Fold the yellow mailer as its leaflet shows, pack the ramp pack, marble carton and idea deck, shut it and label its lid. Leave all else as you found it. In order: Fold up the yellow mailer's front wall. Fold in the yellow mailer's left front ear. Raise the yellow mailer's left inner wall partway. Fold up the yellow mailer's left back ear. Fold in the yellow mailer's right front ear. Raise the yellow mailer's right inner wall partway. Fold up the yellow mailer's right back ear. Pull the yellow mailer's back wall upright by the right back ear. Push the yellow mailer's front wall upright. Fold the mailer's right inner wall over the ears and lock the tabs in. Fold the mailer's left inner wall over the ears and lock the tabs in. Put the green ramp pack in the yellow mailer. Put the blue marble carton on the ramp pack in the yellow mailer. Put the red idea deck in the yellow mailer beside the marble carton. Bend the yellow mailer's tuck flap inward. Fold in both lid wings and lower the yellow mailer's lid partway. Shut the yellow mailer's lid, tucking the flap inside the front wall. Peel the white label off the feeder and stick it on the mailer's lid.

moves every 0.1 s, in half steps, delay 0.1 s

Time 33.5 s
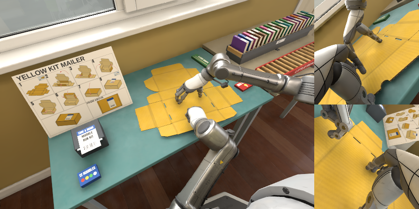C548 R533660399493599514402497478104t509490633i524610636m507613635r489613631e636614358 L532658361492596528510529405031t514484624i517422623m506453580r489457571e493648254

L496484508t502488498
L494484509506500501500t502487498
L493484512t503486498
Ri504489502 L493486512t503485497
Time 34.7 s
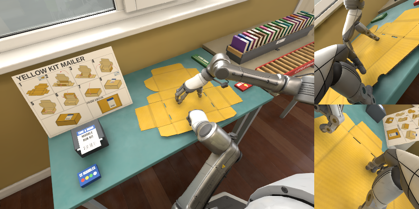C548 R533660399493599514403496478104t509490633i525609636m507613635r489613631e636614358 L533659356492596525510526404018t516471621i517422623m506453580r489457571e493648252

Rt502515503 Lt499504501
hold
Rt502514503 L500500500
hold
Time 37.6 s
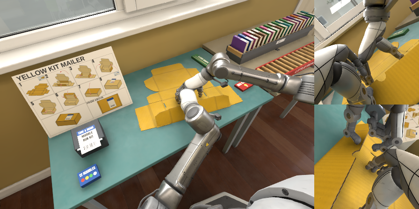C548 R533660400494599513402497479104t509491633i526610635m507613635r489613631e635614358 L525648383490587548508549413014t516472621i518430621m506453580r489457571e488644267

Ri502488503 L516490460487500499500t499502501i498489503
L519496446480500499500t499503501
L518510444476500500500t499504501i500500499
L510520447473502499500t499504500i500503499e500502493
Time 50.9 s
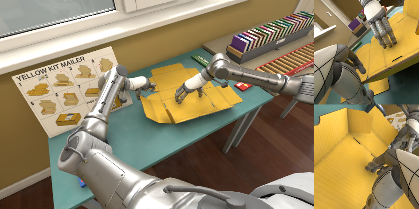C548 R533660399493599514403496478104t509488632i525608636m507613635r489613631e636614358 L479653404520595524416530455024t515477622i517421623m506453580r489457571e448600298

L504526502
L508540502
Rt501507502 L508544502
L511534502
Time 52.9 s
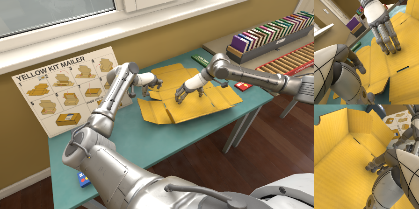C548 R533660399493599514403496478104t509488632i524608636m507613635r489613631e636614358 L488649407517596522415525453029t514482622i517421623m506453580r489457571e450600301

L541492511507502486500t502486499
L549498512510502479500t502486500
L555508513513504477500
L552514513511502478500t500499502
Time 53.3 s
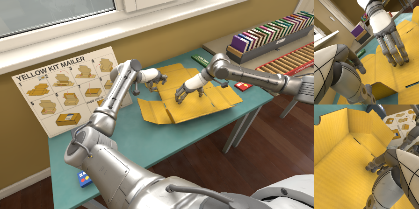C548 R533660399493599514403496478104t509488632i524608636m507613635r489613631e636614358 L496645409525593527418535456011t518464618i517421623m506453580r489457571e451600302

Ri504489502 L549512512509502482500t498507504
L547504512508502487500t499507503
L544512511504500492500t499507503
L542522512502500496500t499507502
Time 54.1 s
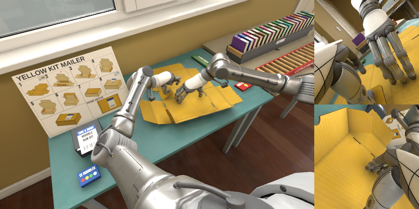C548 R533660399493599514403496478104t509489632i525609636m507613635r489613631e636614358 L513652414537587532422548460025t515478623i517421623m506453580r489457571e463610305

L489484498497498507500t500501500
L469464494492498513500
L462464490487498521500t500500499e457454505
R507514495 L453476488485498525500t500499499e458450507
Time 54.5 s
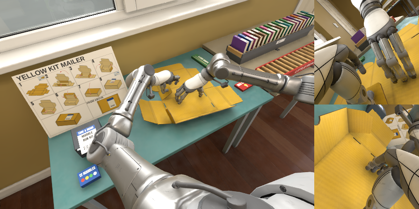C548 R533660399493599514403496478104t509489632i525609636m507613635r489613631e636614358 L510650413531591529420541457026t515479623i517421623m506453580r489457571e461608305

R505478497498500497500 L445488487483496528500
R503438498499502498500i503489503 L445488484484496526500t500499500
R506408498500506500500t500499501i499500501 L452474479487498523500
R522404493499510498500t499497500i497511498 L466450472490498517500
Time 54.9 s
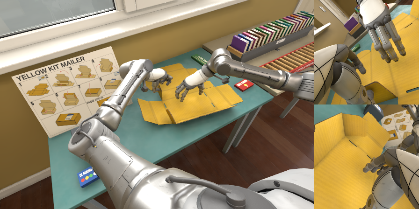C548 R534652400494599513402497479096t509494633i528599638m507613635r489613631e637613359 L498647410512597519415520452025t515478622i517421623m506453580r489457571e452599305

R544422487496518498500i497512497 L487428467494498509500
R565436485493526500500 L506420455495496506500
R575446483493530500500t500499500i499504499 L515432437491494508500
R580450482493530500500 L518448420488492508500
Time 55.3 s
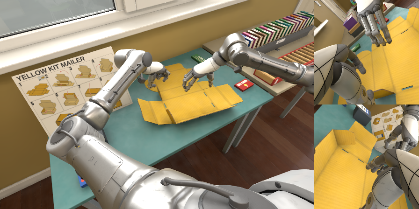C548 R542638397496599511400497491104t509490633i525611635m507613635r489613631e646608361 L495635404505599515415512449024t515477622i517421623m506453580r489457571e445591302

R581452481493530500500 L517456411488492508500
R563464486494524499500 L512468429490492507500
R533482492 L507484464
hold
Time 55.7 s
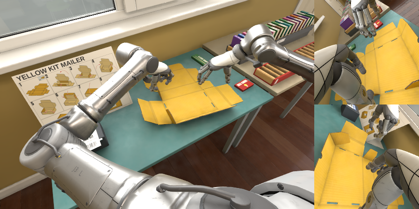C548 R558628394498600508401497513104t509490633i524611635m507613635r489613631e659607357 L498625386498600508418503443024t515477622i517421623m506453580r489457571e437586294

hold
hold
hold
hold
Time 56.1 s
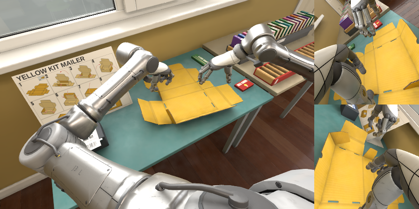C548 R558628394498600507401497513104t509490633i524611635m507613635r489613631e660607357 L498625387498600507418502443024t515477622i517421623m506453580r489457571e437586294

R501498497 L501498494
L500498493
hold
hold
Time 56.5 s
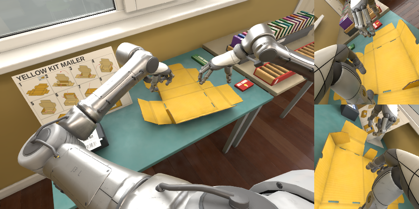C548 R558628394498600507401497513104t509490633i524611635m507613635r489613631e660607357 L498625386498600507418502443024t515477622i517421623m506453580r489457571e436586293

hold
Li500499501
Lt499504505i500493506m500500508r500501503
Lt497514511i502482512m499491531r500503519
Lt495526511i503477510m499461549r498479549
Lt495525505i505479504m500445541r497442554
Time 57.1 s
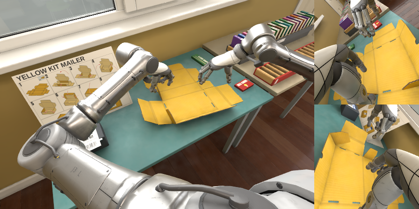C548 R558628394498600507401497513104t509490633i524611635m507613635r489613631e660607357 L498625386498600507418502443044t513487632i518406634m505449604r489460586e436586293

Li505490500m501454519r499430533
Lt499508498i503494499m501476503r502459508
Li503496499m501486500r502483498
Lr501494499
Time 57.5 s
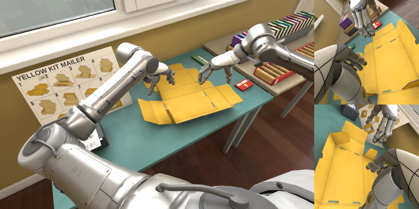C548 R558628394498600507401497513104t509490633i524611635m507613635r489613631e660607357 L498625386498600507418502443102t509509633i523389635m506394635r488393632e436586293

hold
Ri499501499m499491500r500498500
Ri496501499m498463492r499473500
Ri494502499m499442468r499442481
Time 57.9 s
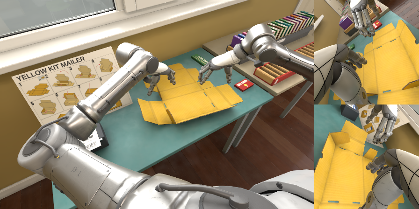C548 R558628394498600507401497513102t509490633i524609636m506606635r489610632e660607357 L498625386498600507418502443104t509510633i525387635m507388635r489387631e436586293

Ri494504498m501451452r500439454
Rm502476462r502464448
Ri498502499r502490466
Rm500498492r501499488
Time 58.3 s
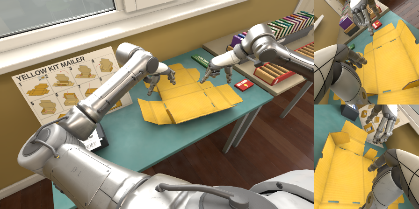C548 R558628394498600507401497513073t509490633i517609635m506548587r489543582e660607357 L498625386498600507418502443104t509510633i525387635m507388635r489387631e436586293

Rm500500494r500500494
R504500495500502500500t501504501i500499500r500500496 L506500501500502500500
R512504482499510503500t501507501i500495501 L521506505501506502500
R521508471502518503500t502510501i500493500 L537512511503508501500
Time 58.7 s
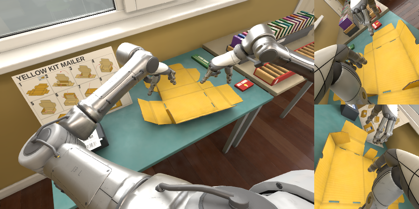C548 R559628393498600507401497514068t509492634i516606636m506547580r489543572e660607356 L499625386498600507417502444104t509510633i525387635m507388635r489387631e436586294

R525512466503520505500t502510500i500495499 L546514514504510502500
R525512466503520505500t502509499i500496498 L549516515504512502500
R524512464503522505500t502509497i500495499 L548516513504512502500
R524512464503522505500t502509494i500492496e515540451 L545516513503512501500
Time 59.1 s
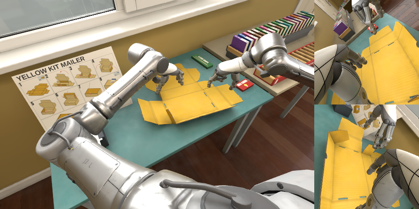C548 R564630387496599510404493528051t511506634i517598635m506547580r489543572e666613349 L508629390498600509413502451104t509510633i525387635m507388635r489387631e441588299

R522512465503520505500t503510491i500490493 L543516514504512502500
R524512467503520505500t503509491i500490490 L547520516506512501500
R522512465502522503500t501505495i500491492 L553542517506512501500
R524512464502522503500i500496496 L555570516506512501500
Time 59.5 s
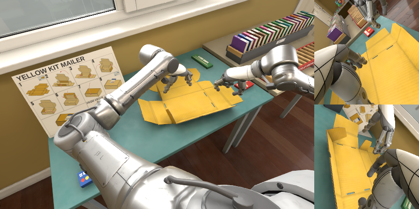C548 R569633380493599513410489543031t514519623i517584626m506547580r489543572e670621338 L518633393497599512409503459104t509510633i525387635m507388635r489387631e447591305

R524512464504520502500i500497499 L536592510503508501500
R522512465505520504500i500497500 L514598503
R522512465505522504500t500502500i500498500 L501580497
R524514464503522505500t500503500 L498556497
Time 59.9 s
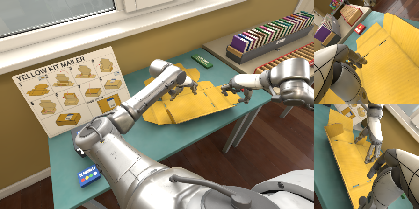C548 R574636373493598516418485556028t514519623i517579624m506547580r489543572e672628327 L524652396498599513407503463104t509510633i525387635m507388635r489387631e455600308

R527522462503526505500t500501500i500498499 L498540497
R527528465503528505500t500505499i501492498m500500498r500501498 L501534497
R517536486501522502500t500501499i500501500m500499500r500501500 L501532497
R504540509499512498500t500502499i500499500r500500499 L499530498
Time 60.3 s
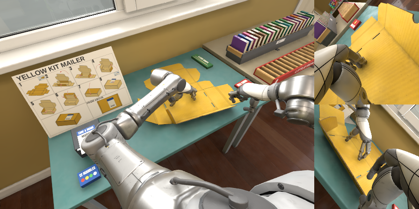C548 R579641366492598520431480570022t515523622i517574623m507547579r489544571e673635310 L524660395498599514407503463104t509512632i525387635m507389635r489387631e458604306

R495542528498506497500t500499500i499504501m500500501r500500501 L496532498t500498501m500498501
R490534531498502497500
R492520520 Lt501496501
Lm500496502
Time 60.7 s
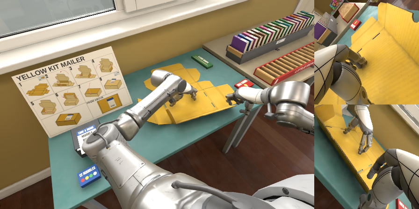C548 R578648371495598519433482572024t515522622i517578624m507547580r489544572e670637308 L525660396498599515407504463104t508513632i525388635m507389634r489387631e459605306

Lt501495502m499496502
Lm499496502
Lt501495502m499495501
Lt501494502m499495501
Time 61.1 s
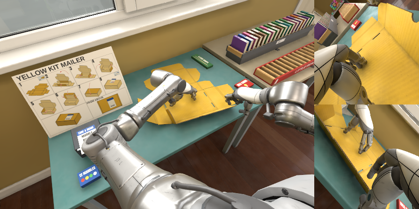C548 R578649371495598519433482572025t515522622i517579624m507547580r489544572e670637308 L524660396498599516407504463104t508512632i525387635m507389635r489387631e458605306

R499500503 L496532498
R499500506 Lt501493502m499494501
R499500506
Lt501492502
Lm499493501
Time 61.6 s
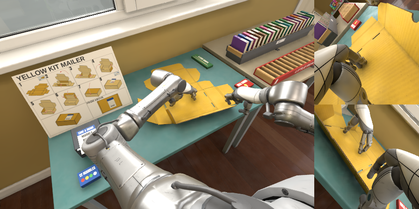C548 R578649372495598519433482572025t515522622i517579624m507547580r489544572e670637309 L524660396498599516407504463104t508513632i525387635m507389635r489387631e458605306

Lt501491502i500501500
R498508508 Lt501490503m498493501
R492530527496500498500 Lm498492501
R486544543495498496500 Lt501490503
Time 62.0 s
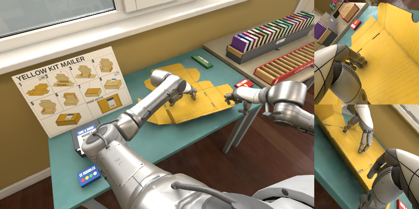C548 R578650373495598519433483572025t515522622i517579624m507547580r489544572e670637309 L524660395498599516407504463104t508512632i525388635m507389635r489387631e458605306

R483530550493494493500 Lt501490503
R483508550493486493500
R479488543493476493500 Lt501489503
R478478535494468495500t500501500 Lm500498500
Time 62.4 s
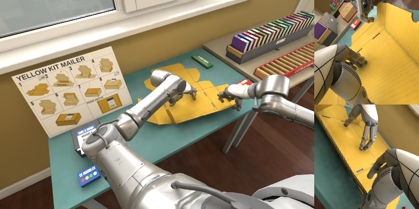C548 R575655382499599514427490568025t515522622i517579624m507547580r489544572e667635318 L524660396498599516407504463104t509512632i525388635m505383636r489387631e458605306

R475476527497464495500
R471478522497462495500 Lt502488503m501501500
R470482516497462495500 Lm501502501
R469484511497462495500 Lt502487503i500502500m502504500
